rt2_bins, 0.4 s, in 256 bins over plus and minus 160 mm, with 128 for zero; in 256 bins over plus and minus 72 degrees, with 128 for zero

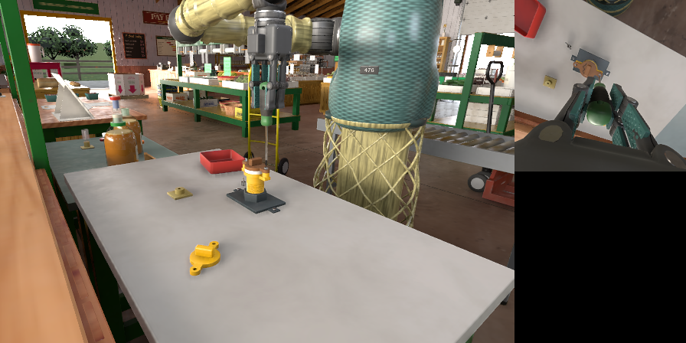R 732 -111 254, 0 0 -100, 30 95 0, 28. Camera 1374 209 331, -84 -45 -32, -48 88 2

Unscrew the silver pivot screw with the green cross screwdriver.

0 128 127 128 128 129 51 221
